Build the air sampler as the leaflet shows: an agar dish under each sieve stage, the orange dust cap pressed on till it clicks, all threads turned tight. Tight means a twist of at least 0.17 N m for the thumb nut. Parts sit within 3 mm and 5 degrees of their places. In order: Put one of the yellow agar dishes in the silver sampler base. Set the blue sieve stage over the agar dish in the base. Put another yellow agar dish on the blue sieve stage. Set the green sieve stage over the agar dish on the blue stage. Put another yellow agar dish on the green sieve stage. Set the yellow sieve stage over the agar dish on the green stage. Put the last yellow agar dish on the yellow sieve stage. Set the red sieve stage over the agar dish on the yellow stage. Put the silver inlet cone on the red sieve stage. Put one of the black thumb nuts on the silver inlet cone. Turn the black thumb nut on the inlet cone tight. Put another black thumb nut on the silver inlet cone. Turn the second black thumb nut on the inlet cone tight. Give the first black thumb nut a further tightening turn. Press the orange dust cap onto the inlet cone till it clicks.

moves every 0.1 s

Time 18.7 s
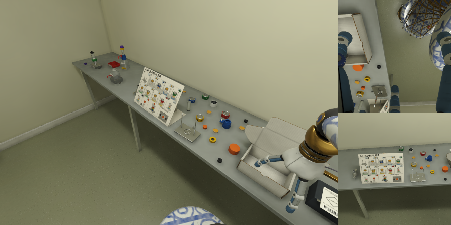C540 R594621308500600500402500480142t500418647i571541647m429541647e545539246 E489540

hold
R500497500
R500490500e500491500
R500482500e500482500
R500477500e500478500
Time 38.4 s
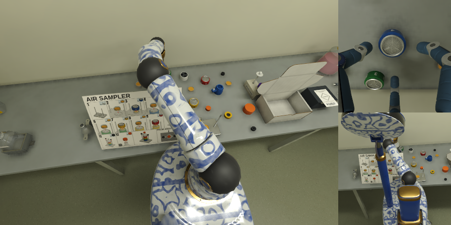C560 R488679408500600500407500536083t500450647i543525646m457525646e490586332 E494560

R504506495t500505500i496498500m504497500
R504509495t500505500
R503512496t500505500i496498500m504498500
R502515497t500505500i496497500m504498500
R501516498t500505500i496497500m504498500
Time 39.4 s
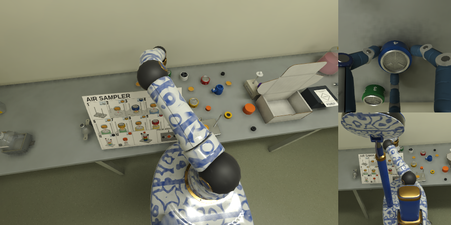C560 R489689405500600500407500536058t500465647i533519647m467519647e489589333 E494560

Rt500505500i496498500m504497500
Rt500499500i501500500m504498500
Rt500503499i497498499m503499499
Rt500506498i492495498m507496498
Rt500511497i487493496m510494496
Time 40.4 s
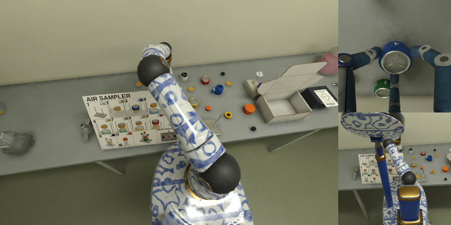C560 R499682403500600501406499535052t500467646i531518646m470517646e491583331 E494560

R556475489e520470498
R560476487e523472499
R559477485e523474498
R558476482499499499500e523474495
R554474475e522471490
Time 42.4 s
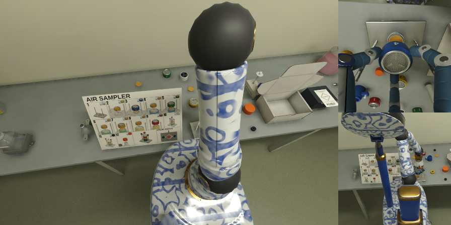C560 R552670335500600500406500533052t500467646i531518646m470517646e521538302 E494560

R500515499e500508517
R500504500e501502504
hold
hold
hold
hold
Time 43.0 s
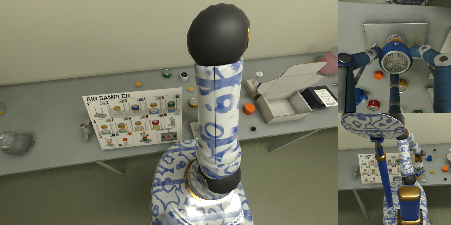C560 R552673335500600500406500533052t500467646i531518646m470517646e522540307 E494560

R499507500
R499514499
R499518499
R500519500
R500517500
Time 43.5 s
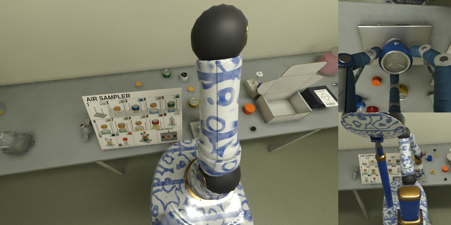C560 R552680335500600500406500533052t500467646i531518646m470517646e525544314 E494560

R500514500
R500510499
R500506499
R500505500
R500504500
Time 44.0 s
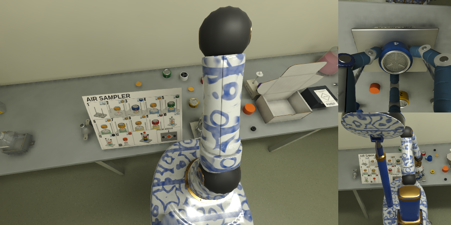C560 R552686335500600500406500533052t500467646i531518646m470517646e529547319 E494560

R500502500
hold
hold
R500500500500501500500t500505499i494496499m505498499
Rt500499500i499500500m501500500
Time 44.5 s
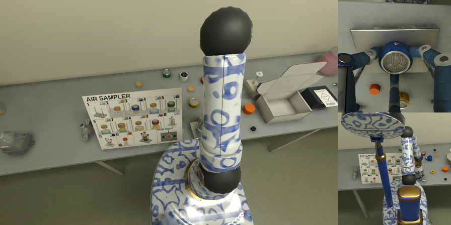C560 R552686335500600500406500534053t500467647i531518646m470517646e529547319 E494560

Ri501500500m499500500
R500497500t500498500i501501500m499501500
R500488500t500498500i502501500m498501500
R500476500500499500500t500497500i502501500m498501500
R500461500t500494500i504502500m496502500e478480465
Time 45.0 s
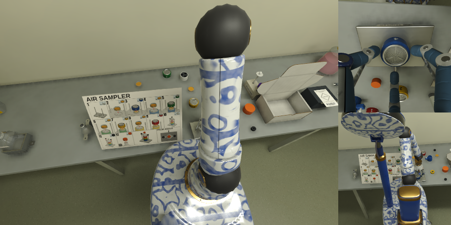C560 R552678335500600500406500533059t500463647i534520647m468518646e526544314 E494560

R500448501i503501500e480476451
R500443502i502501500m497502500e492475444
R502443503e506478445
R508453510499502500500e510487463
R515465519499503500500e505496488
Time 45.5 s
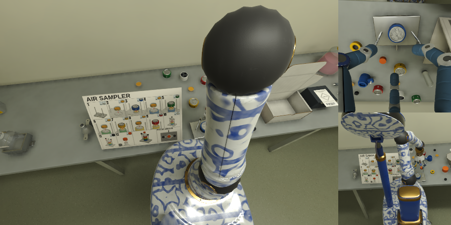C560 R554650338499600500406499535066t500459647i536521647m464520646e524532288 E494560

R523482530499504499500e493507521
R529497538500505499500e487517547
R532513543500506500500e492526560
R533522544500507500500
R534526543501506500500
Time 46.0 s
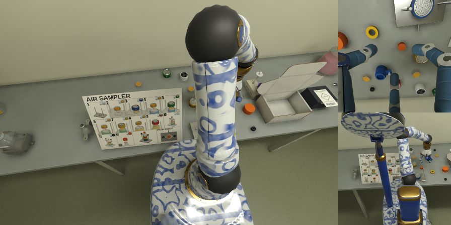C560 R570654359500600499410500544066t500459647i536521647m464520646e521543311 E494560

R530524539501505500500
R524519530501504500500
R516513521
R508506510
hold
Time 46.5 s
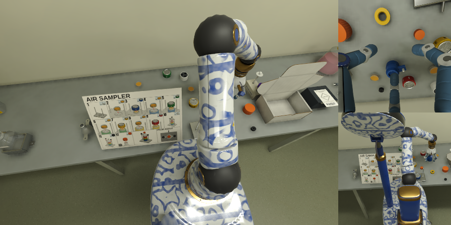C560 R580662371499600499412500548066t500459647i536521647m464520646e528555327 E494560

hold
hold
hold
hold
B506503500
B515507500
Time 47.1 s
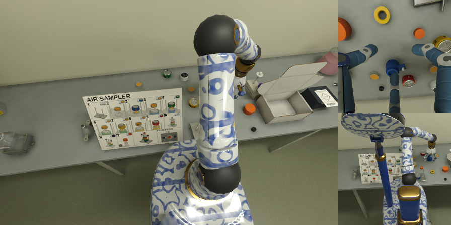C560 R579661371500600500412500548066t500459647i536521647m464520646e528554327 E494560

B523511500
R499500502 B524512500
B519509500
hold
R501500499
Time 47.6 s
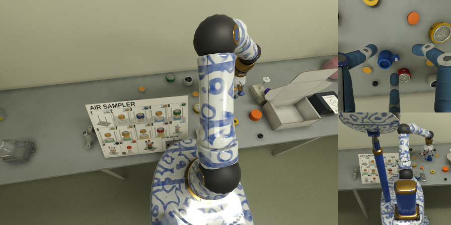C561 R580662371500600499412500548066t500459647i536521647m464520646e528554327 E494560

hold
hold
hold
hold
hold
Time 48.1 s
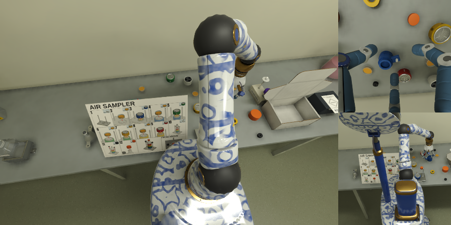C560 R580662371500600500412500548066t500459647i536521647m464520646e528554327 E494560

hold
R508504511500504500500t500501500i499499500m501500500
R518508523500508500500t500504499i495497499m504498499
R529514536500515500500t500501500i499499500m501500500
R536517545501522500500
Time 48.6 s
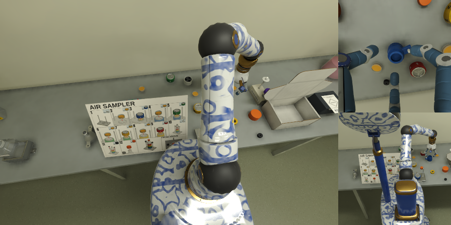C560 R589666383500600499422500563062t500461646i533519646m466520646e533563335 E494560

R539519549501525500500
R539521549501525500500i501501500
R535523544501522499500
R529526536502517499500
R517526522502510500500
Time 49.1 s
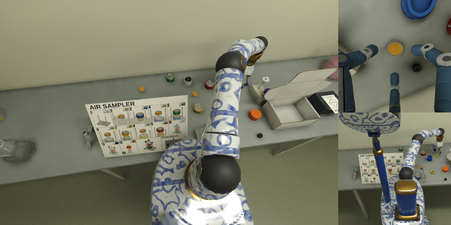C560 R606679406500600498451501587064t500460647i535520646m466520646e553593347 E494560

R507522508e510523503
R501513502
R500504501
hold
hold
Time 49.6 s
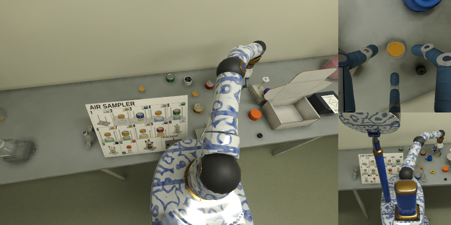C560 R607683407500600500453500588064t500460647i535520646m466520646e556599348 E494560

R499506500t500503500i498499500m502499500
R498513499t500505500i496498500m504497500
R498515498t500505500
R499513499t500505500i496498500m504498500
R499510500t500505500i496498500m504498500
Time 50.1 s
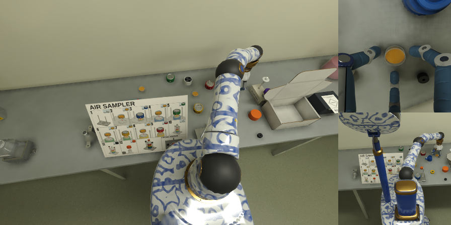C560 R607690407500600500453500588053t500466647i531518646m470518646e556602348 E494560

R500508500t500505500i496498500m504498500
Rt500505500i496498500m504498500
R500501500t500505500i496497500m504498500
Rt500505500i496497500m504498500
Rt500505500i496498500m503498500
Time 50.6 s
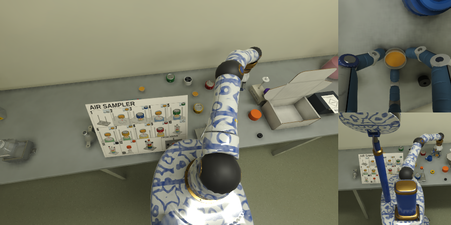C560 R607692407500600500453500588039t500474647i525514646m475515646e556603348 E494560

R500500500t500505500i496498500m503498500
Rt500505500i496498500m503498500
Rt500499500i501500500m504498500
Rt500503499i496497499m503498499
Rt500507497i492495497m507496497
Ri491495496
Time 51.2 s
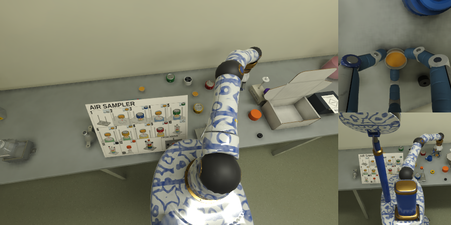C560 R607692407500600500453500588035t500476647i523514647m478513646e556603348 E494560

R500499500
R500490500i492495497
R500479500
R500466499
R500457499
